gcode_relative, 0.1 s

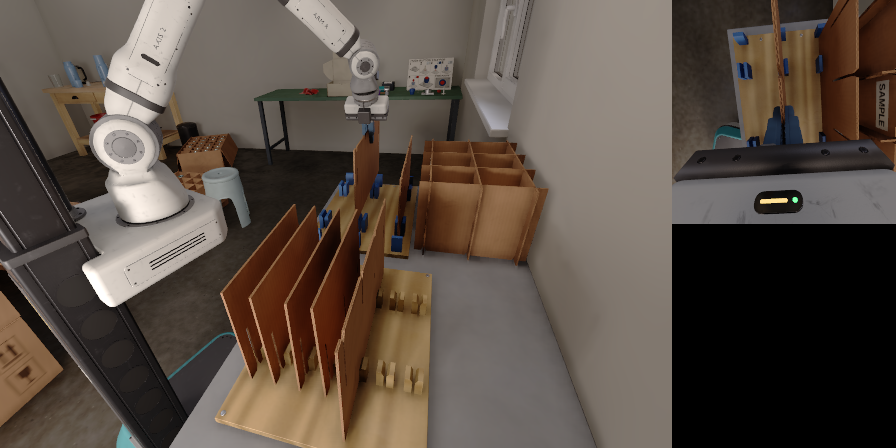R 577 -271 239, 33 11 -94, 32 -95 0, 3. Base. Camera -224 -718 502, 69 51 -52, 56 -82 -6

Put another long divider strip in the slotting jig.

G91 G1 X0.1 Y-0.1 Z-6.6 A0.0 B0.0 C0.0 S0.0
